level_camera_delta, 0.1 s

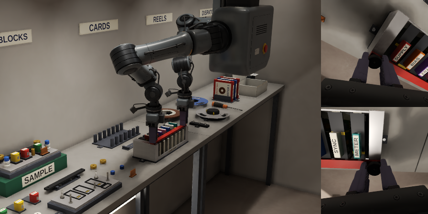R 123 670 2048, 0 100 0, 31 0 95, 27. L -22 670 1806, 0 100 0, 17 0 98, 27. Base. Camera 1626, 0 28 96, 100 -1 0

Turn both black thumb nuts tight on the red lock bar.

R500500501500551500474 L499500502500553500473 B500500500
